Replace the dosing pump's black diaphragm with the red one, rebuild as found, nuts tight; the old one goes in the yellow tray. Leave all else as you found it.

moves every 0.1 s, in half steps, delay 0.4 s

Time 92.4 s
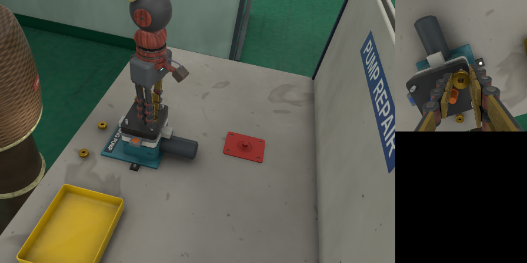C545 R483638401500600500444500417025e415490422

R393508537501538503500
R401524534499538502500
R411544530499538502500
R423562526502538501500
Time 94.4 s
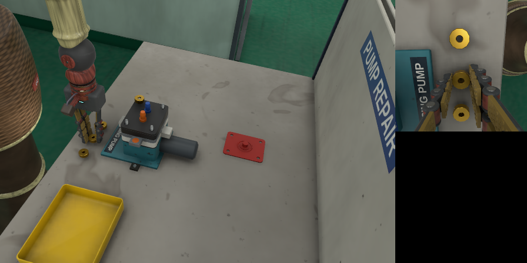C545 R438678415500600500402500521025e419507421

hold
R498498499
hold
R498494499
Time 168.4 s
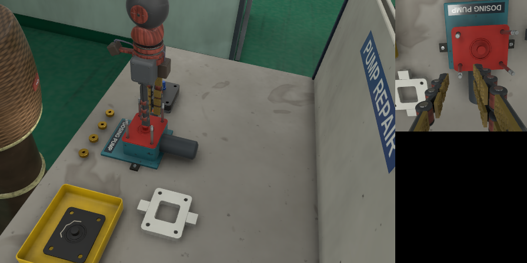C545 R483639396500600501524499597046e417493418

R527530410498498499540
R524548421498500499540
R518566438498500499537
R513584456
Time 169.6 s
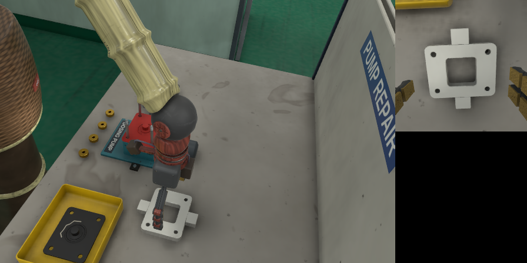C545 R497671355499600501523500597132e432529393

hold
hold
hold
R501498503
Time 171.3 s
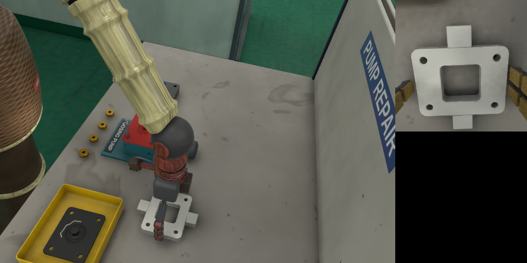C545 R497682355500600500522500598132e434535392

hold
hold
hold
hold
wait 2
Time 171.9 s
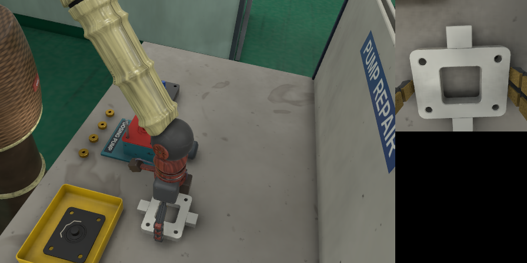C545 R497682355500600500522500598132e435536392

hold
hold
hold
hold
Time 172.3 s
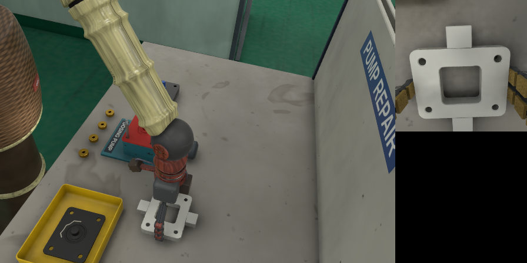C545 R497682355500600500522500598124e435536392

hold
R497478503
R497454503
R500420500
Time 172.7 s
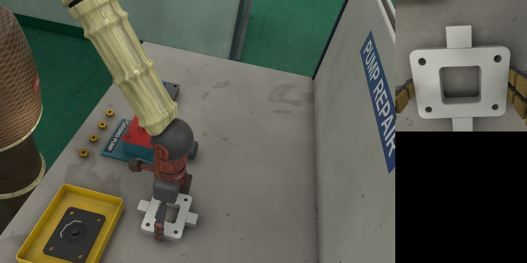C545 R497682355500600500522500597123e435536392

R499396502
R496384511
R492386520
R487398538
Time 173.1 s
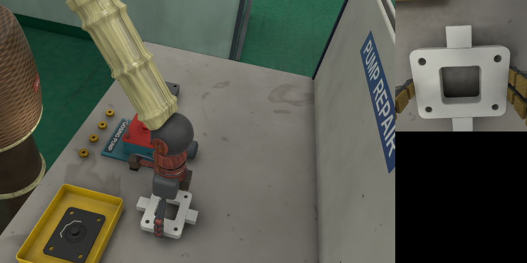C545 R497675356500600500522500598123e433530393

R483410555
R474428576
R469446591
R464468602
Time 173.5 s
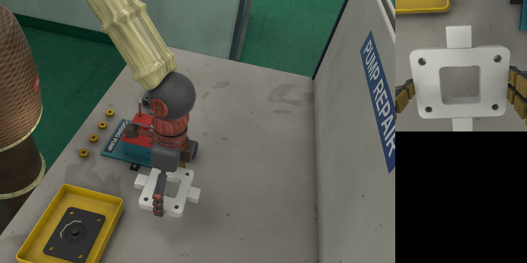C545 R496653359501600500522500598123e427513398

R465482605
R465490606
R465494606
R463496606
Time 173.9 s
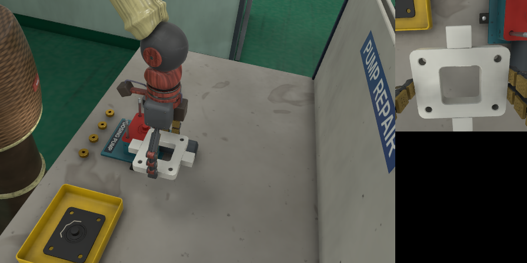C545 R491642374501600500522500598123e422502406

R464496602
R469502591
R473508573500502500500
R483518543
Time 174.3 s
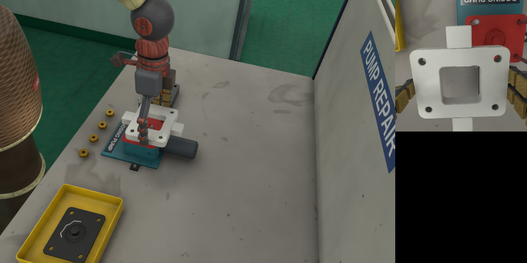C545 R483641396500600499522500598123e418494418

R494522515502500501500
R498516499
hold
hold
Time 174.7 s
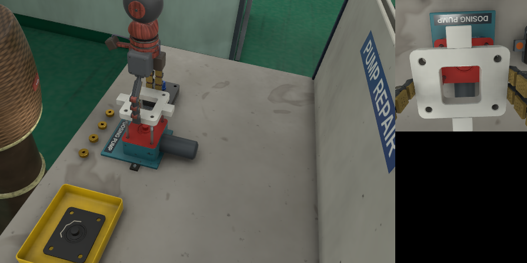C545 R477644414501600499523501597123e415491428

hold
hold
R499496502
R499498502
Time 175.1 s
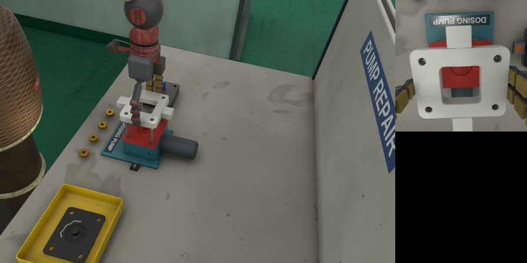C545 R477647414500600500523500597123e417492428

R499502502
R497504501
R497504501
R498502499
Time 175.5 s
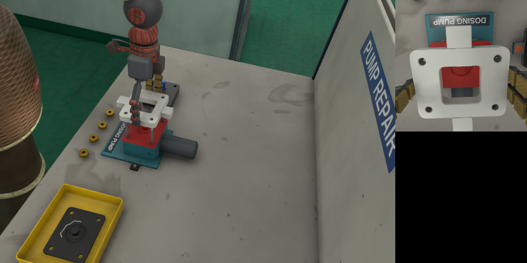C545 R477647414500600500523500597123e417492428

R498504499
R497502501
hold
hold
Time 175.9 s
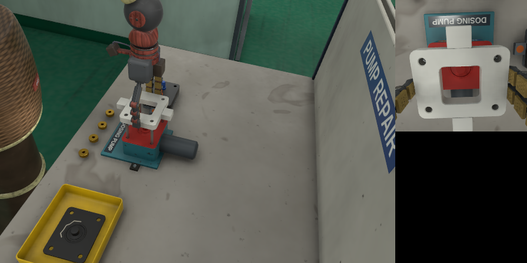C545 R477648414500600500523500597123e418494428

R497496501
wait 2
R497510501
R497526501
R497542501
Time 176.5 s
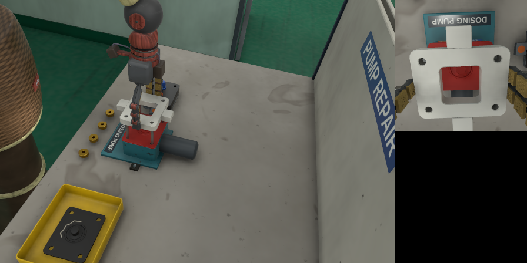C545 R477649414500600500523500597123e418494427

R498546499
R497546501
R497538501
R497526501
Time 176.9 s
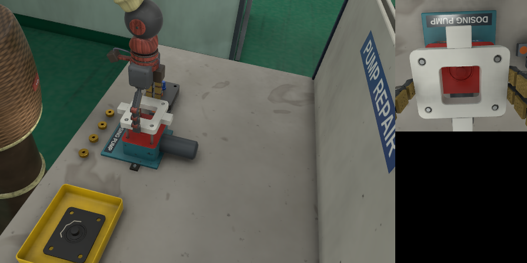C545 R477654414500600500523500597123e420496427

R497514501
R497504501
hold
R497498501
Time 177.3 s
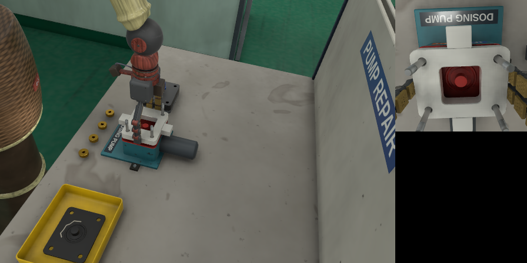C545 R477664414500600500523500597123e426504426

hold
R497500501498500499510
R497500501498500499508
hold
hold
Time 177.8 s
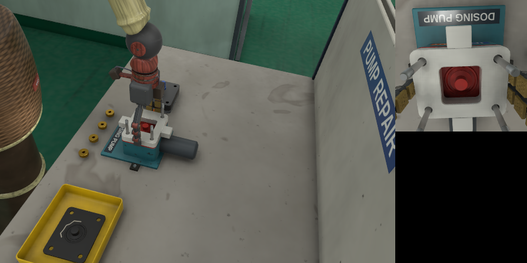C545 R477665414500600500523500597123e426505425

hold
hold
R497492501
R497476501
R497458501
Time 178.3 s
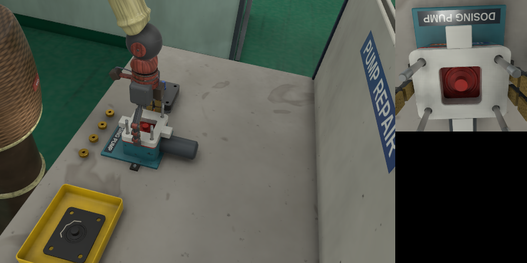C545 R477666414500600500523500597132e426505426

R497438501
R497426501
R499424502
R500432504502498501485
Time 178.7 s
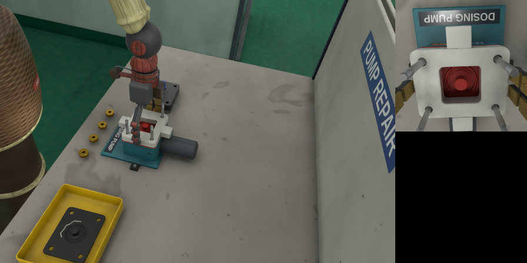C545 R477664414500600500523500597131e425504426

R503448520502484501500
R504464538499470502500
R504482555499462502500
R506492560500462500500
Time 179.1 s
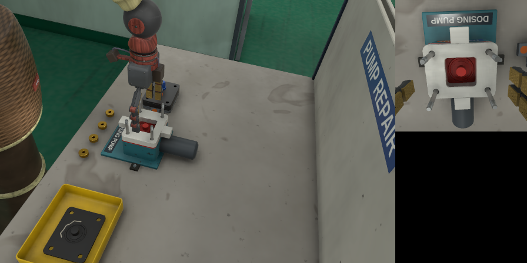C545 R477649414501600500522500597131e417493428

R506498560500462500500
R505498558500462500500
R505496558503460499500
R505496558503460499500
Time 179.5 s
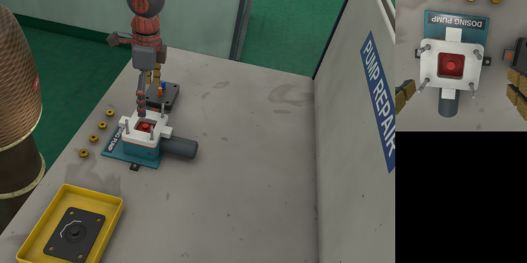C545 R478643421500600499504501600125e415490432

R505498558500462500500
R507498559500462500500
R507500559502462501500
R506504556503462499500
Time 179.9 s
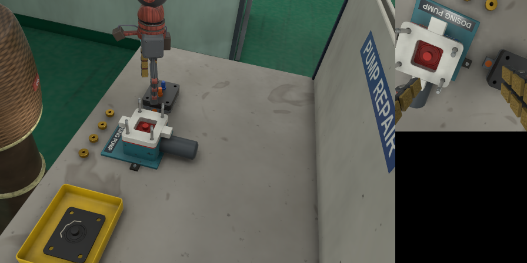C545 R480643434500600499476501597116e416490439

R506510556503462499500
R504514555500462500500
R506520552500462500500
R505526547503460499500
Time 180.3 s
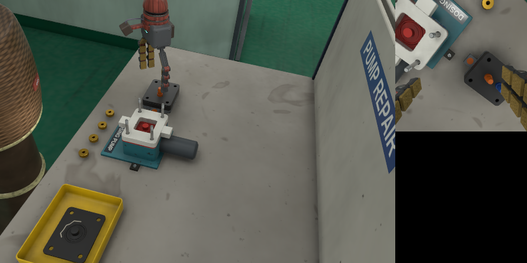C545 R481643446500600499450501586116e417491445

R505534543503460499500
R503540536500462500500
R502546527500462500500
R500550517503462499500
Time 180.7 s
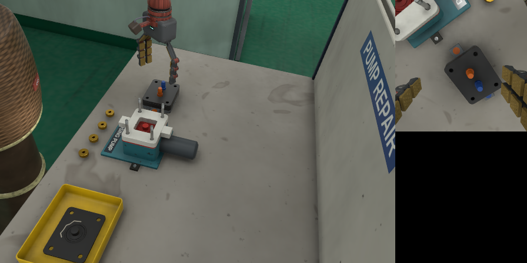C545 R483647460500600499425501566116e421495453

R499546508503462499500
R499536504501464498500
R500520500501476498500
hold
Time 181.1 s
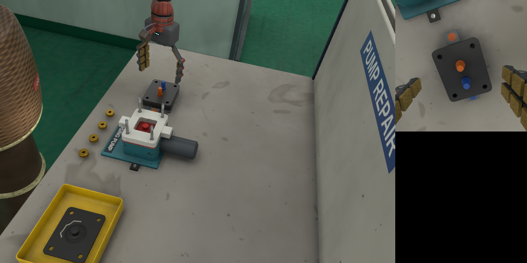C545 R484655466500600499411500545116e425500457

hold
hold
hold
hold
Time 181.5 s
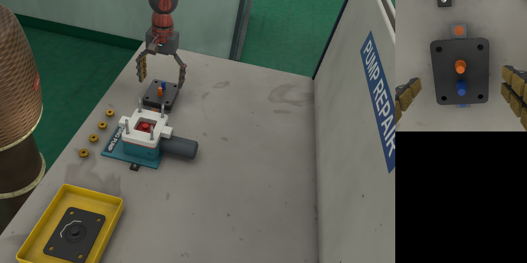C545 R484664468500600500403500522116e428506458

R498496495
hold
hold
hold
R499514497
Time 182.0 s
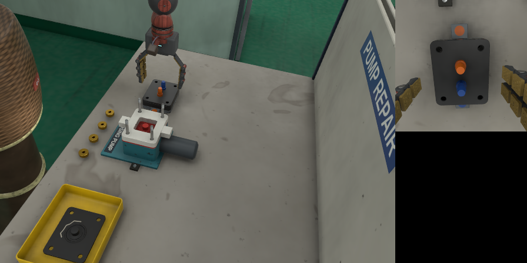C545 R484664468500600500402500522116e428506458

R499530497
R497546497
R499548497
R499546497
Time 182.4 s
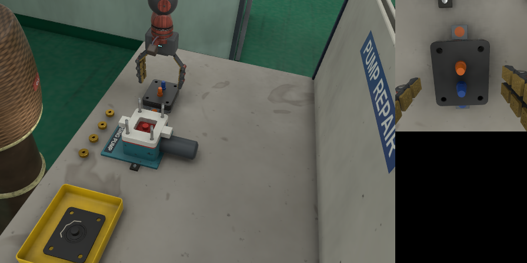C545 R484664467500600500403500522116e429506458

R498538499
R496528499
R496520499
R497510497
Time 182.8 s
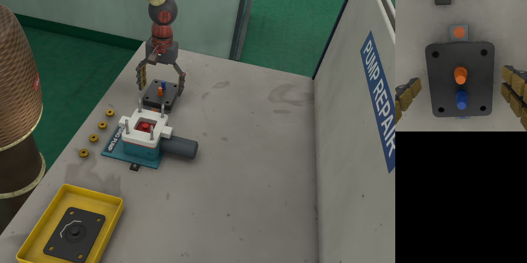C545 R484673467500600500403500522116e432512458

hold
hold
R498496499500500500470
R498496499
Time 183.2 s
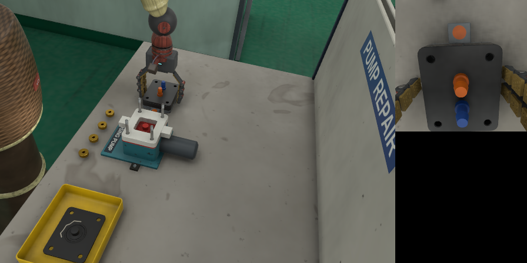C545 R484680467500600500402500522116e435518459

hold
hold
hold
hold
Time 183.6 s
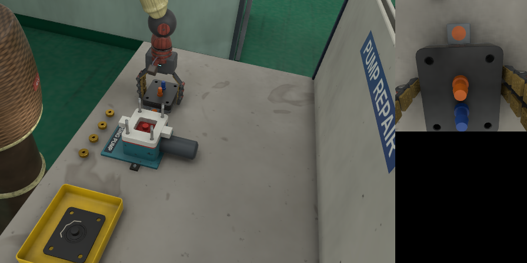C545 R484681467500600500402500522116e435518459

hold
hold
hold
hold
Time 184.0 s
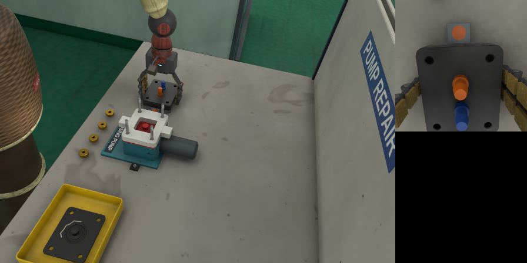C545 R484680467500600500402500522103e435518459

hold
hold
R499476497
R499450497
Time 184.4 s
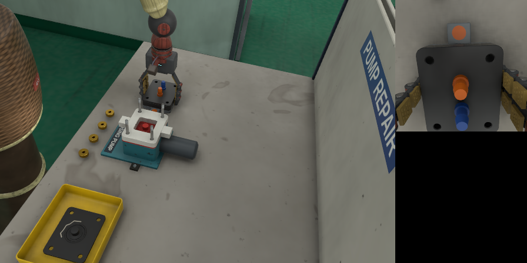C545 R484680467500600500402500522099e435518459

R501414498
R500388496
R497376486
R498378473
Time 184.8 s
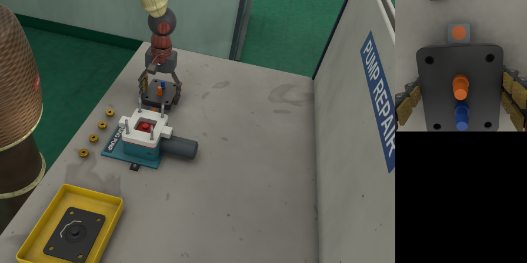C545 R484677467500600500402500522099e434515459

R495394453
R492410432
R488432409
R485452395
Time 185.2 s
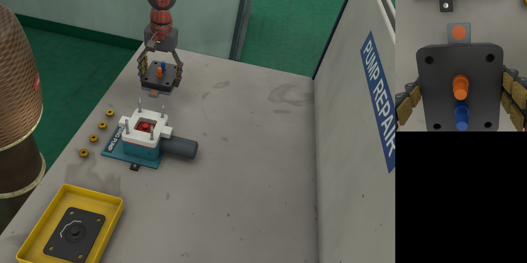C545 R483657466501600500402501522099e426503457

R483472386
R481486383
R481492383
R483494386
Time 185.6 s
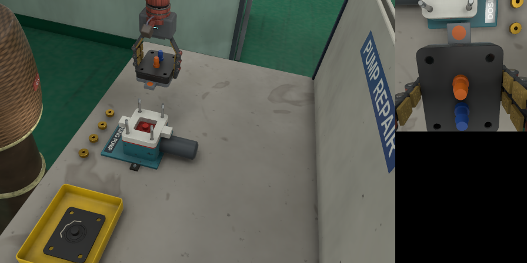C545 R481640448500600500402500522099e416489445

R483498396
R485504412498502499500
R490514449
R497522481
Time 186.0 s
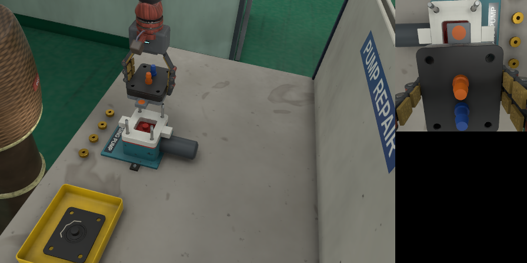C545 R479639427500600500402500522099e414488436

R499516502
hold
Re514500497
hold
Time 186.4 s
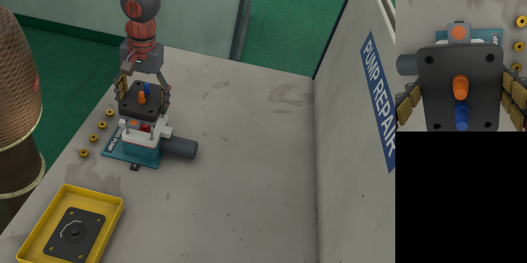C545 R476643411500600500403500523099e415490427

hold
R498498499
R499500502
R499502502
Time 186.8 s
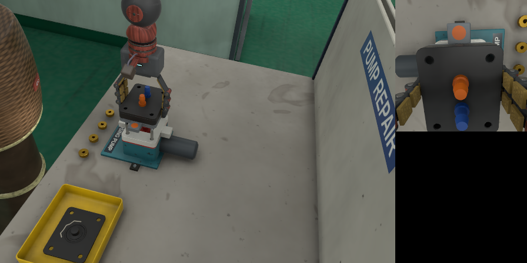C545 R477644412500600499403500523099e415491427

R499502502
R497502501
R497502501
R497506501
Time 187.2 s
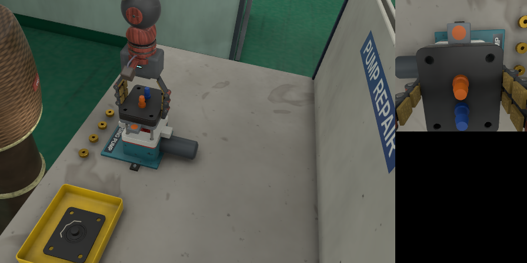C545 R477645412500600500403500523099e416491427

R496510499
R498506499
R496506500
R496502500500500500500
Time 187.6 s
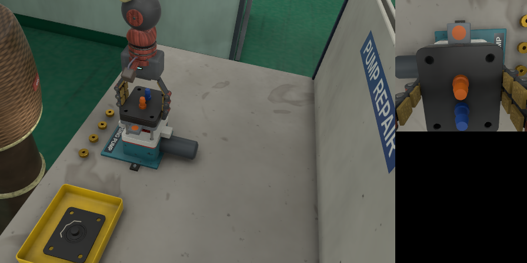C545 R477647412500600500403500523099e417492427

hold
R498492499
hold
R498494499
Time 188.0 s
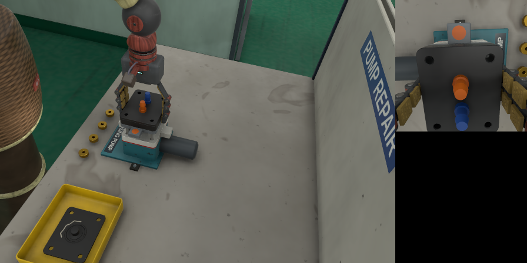C545 R477650412500600500403500523099e418494426

R498506499
R498518499
R496528499
R496528499
R496520499
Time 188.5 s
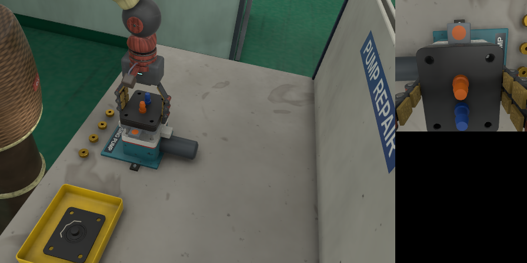C545 R477651412500600500403500523099e419495426

R498512499
hold
hold
R496500499500500500512
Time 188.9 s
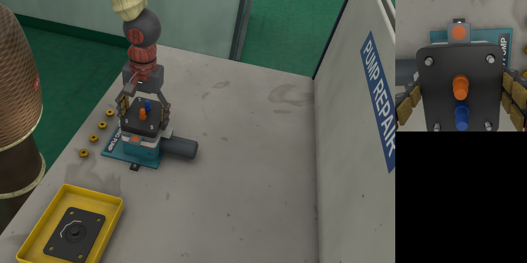C545 R477657412500600500403500523099e422498425

hold
hold
hold
hold
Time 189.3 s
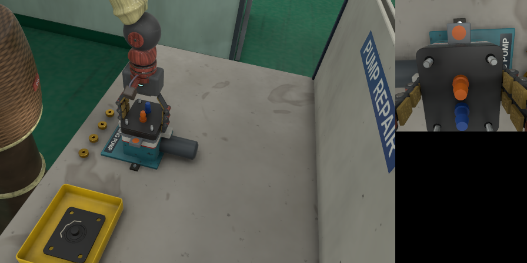C545 R477659412500600500403500523099e423500425

hold
R497492503
R497476503
R499456502
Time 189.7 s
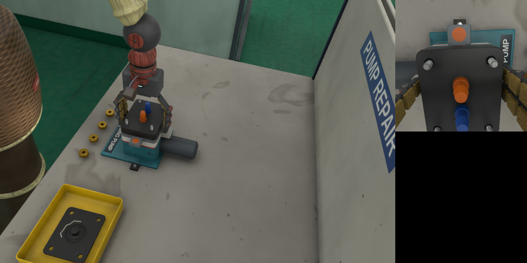C545 R477659412500600500403500523112e423500425

R499436502
R499424502
R497422501
R494430500500500500460
